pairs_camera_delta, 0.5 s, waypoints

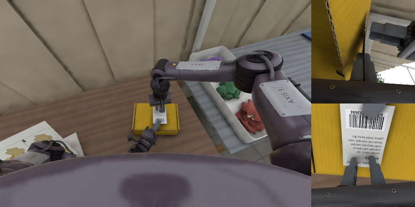R 22 26 732, 0 51 86, -99 15 -9, 20. L 16 105 695, 50 -65 58, 0 -67 -75, 0. Base. Head 0 60. Camera 1537, 0 -50 -87

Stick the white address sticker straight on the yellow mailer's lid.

R: position x=+1 y=+12 z=+19 rotation rx=+0.2 ry=-0.2 rz=+0.1 | L: position x=+1 y=+3 z=+1 rotation rx=+0.0 ry=-0.1 rz=+0.1 grip=-1
